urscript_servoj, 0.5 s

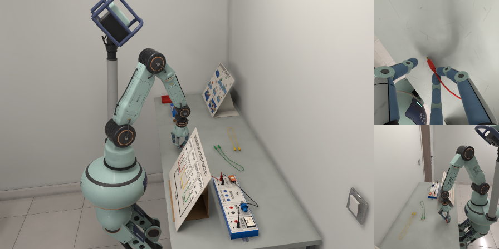R joints -27 19 132 16 24 70, 274 203 41, -10 15 -98, 53 -83 -18, 29, tips 0 -51 146, 8 4 147, -8 4 147. Torso joints 279. Base. Camera 150 -1453 1054, 9 88 -47, 99 -13 -4
servoj([-0.4793, 0.3386, 2.3013, 0.2864, 0.4199, 1.2160])
rq_move(203)
set_thumb([0.000, -0.051, 0.146])
set_index([0.008, 0.004, 0.147])
set_middle([-0.008, 0.004, 0.147])
set_torso([0.279])
set_base([0.000, 0.000, 0.0000])

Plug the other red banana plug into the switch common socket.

servoj([-0.3788, 0.3570, 2.2842, 0.7624, 0.6177, 0.6905])
rq_move(204)
set_index([0.007, 0.004, 0.147])
set_middle([-0.007, 0.004, 0.147])
set_base([0.000, 0.000, 0.0001])
